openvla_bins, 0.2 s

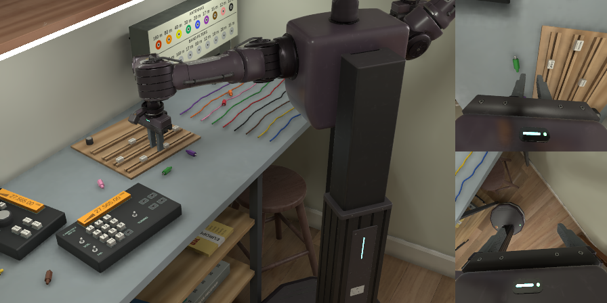R 603 -393 1930, 3 85 53, 95 -19 25, 110. L -229 -20 1826, 1 81 58, -77 -37 53, 23. Base. Camera 1038, -3 -85 -53

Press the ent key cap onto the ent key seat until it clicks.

128 128 128 128 128 128 255 134 110 163 124 130 126 53 128 128 128
